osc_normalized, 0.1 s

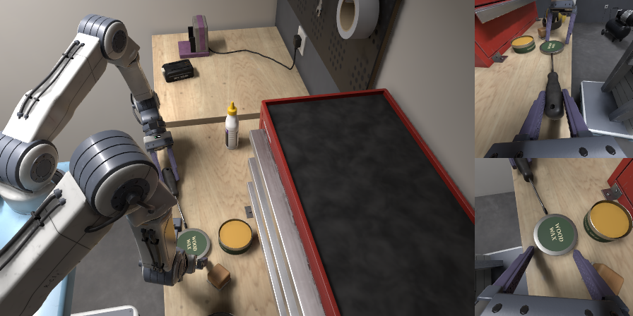R 580 75 17, 16 50 -85, 95 -31 0, 80. L 553 340 22, 17 -81 -56, -98 -21 0, 33. Camera 609 -410 900, 13 67 -73, 98 -17 2

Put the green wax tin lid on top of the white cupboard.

[0.001, -0.003, 0.025, 0.000, 0.000, 0.000, -1.00, 0.010, 0.000, 0.055, 0.000, 0.000, 0.000, 1.00]
